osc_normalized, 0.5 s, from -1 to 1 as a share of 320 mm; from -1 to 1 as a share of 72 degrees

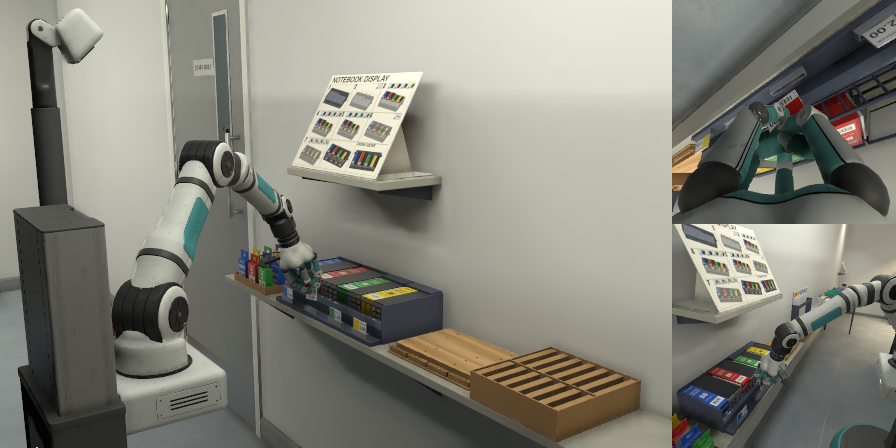R 636 376 84, 36 -5 -93, 93 0 36, 2, tips 0 -2 143, -14 4 118, 6 11 148, -6 11 148, 20 7 92. Base. Camera -347 -1274 637, 54 82 -19, 84 -55 -2

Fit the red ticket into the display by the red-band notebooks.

[0.009, 0.037, -0.019, 0.004, -0.016, 0.003, 1.00, 0.000, 0.000, 0.000, 0.000, 0.000, 0.000, 0.000, 0.000, 0.000, 0.000, 0.000, 0.000, 0.000, 0.000, 0.000, 0.000, 0.000, 0.000]
